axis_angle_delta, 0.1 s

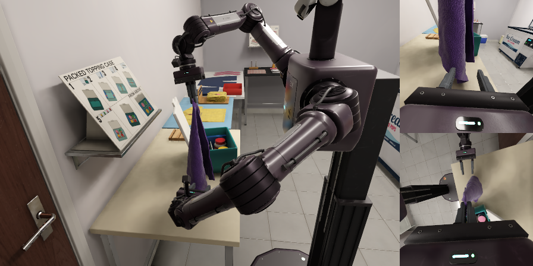R 479 -70 454, -16 21 -96, 98 -11 -19, 3. L 448 63 138, -15 -95 -26, -99 15 1, 52. Base. Camera 309 811 736, 16 -89 -43, -99 -15 -5

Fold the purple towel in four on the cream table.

right position: 0.0 0.0 0.0; rotation: 0.19 -0.04 0.98 0.2; gripper: 0.0
left position: -1.8 -0.6 -0.2; rotation: 0.02 -0.05 1.00 8.0; gripper: 3.8
base: 0.0 0.0 0.0
